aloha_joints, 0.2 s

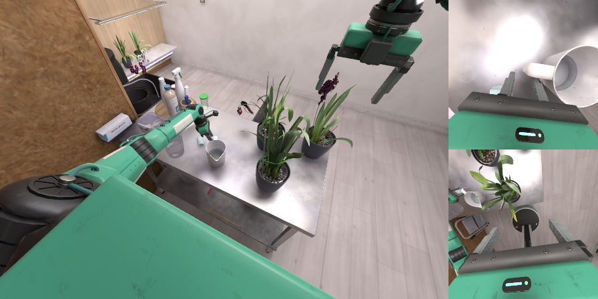R joints 116 22 -93 89 -67 97 -113, 576 -50 617, 0 0 -100, 0 -100 0, 110. L joints 41 34 -33 49 66 -72 115, 706 430 98, 16 -30 -94, -85 -52 2, 36. Torso joints 933. Camera 125 37 839, 56 29 -77, 46 -89 0
[0.722, 0.602, -0.584, 0.857, 1.146, -1.253, 2.014, 0.33, 2.016, 0.387, -1.626, 1.550, -1.163, 1.692, -1.965, 1.00, 0.933]

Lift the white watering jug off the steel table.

[0.706, 0.584, -0.550, 0.821, 1.186, -1.209, 1.961, 0.33, 2.016, 0.387, -1.626, 1.550, -1.163, 1.692, -1.964, 1.00, 0.933]
